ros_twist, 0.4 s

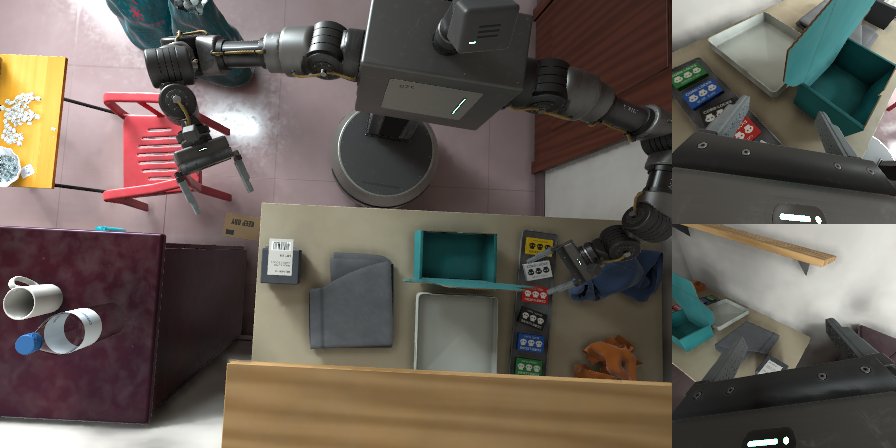R 464 -421 448, 81 53 -23, 58 -72 38, 110. L 506 445 153, 56 -59 -58, -77 -64 -9, 92. Base. Camera 536 -162 1235, -7 -1 -100, -17 99 0

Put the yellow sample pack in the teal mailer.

right_twist: {linear: {x: 0.000, y: 0.000, z: 0.000}, angular: {x: 0.00, y: 0.00, z: 0.00}}
right_gripper: {position: 0.110}
left_twist: {linear: {x: -0.008, y: -0.002, z: -0.040}, angular: {x: 0.21, y: 0.11, z: 0.35}}
left_gripper: {position: 0.092}
cmd_vel: {linear: {x: 0.000, y: 0.000}, angular: {z: 0.000}}
